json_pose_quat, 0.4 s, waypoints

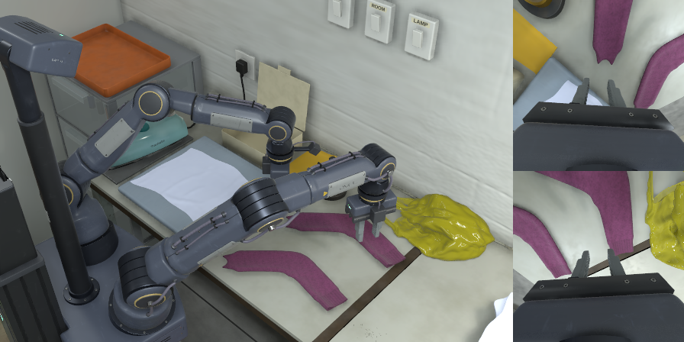R 570 -392 852, -1 0 -100, 95 -31 -1, 34. L 501 -140 852, -1 1 -100, -65 -76 0, 34. Base. Camera -329 -1147 2008, 46 62 -64, 79 -62 -3
{"right": {"position": [0.570, -0.392, 0.852], "rotation": [0.003, -0.811, -0.585, 0.001], "gripper": 0.034}, "left": {"position": [0.501, -0.140, 0.852], "rotation": [0.001, -0.938, 0.346, 0.005], "gripper": 0.034}, "base": [0.000, 0.000, 0.000]}

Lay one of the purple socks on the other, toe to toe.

{"right": {"position": [0.595, -0.433, 0.798], "rotation": [0.001, -0.739, -0.673, -0.002]}, "left": {"position": [0.513, -0.207, 0.798], "rotation": [0.001, -0.913, 0.408, 0.000], "gripper": 0.035}}
